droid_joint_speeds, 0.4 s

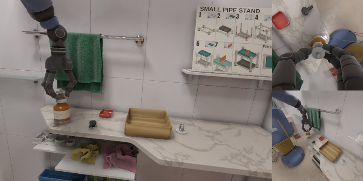R joints 138 -4 -109 115 -48 34 -9, 477 239 142, 0 0 -100, -72 -69 0, 30, tips 0 -27 176, 15 26 178, -15 26 178. Torso joints 447. Camera 702 -460 345, 17 95 -25, 98 -16 7

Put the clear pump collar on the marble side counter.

[0.19, -0.06, -0.17, 0.02, 0.31, 0.06, -1.78, 0.90, 0.000, 0.000, 0.000, 0.000, 0.000, 0.000, 0.000, 0.000, 0.000, -0.001]
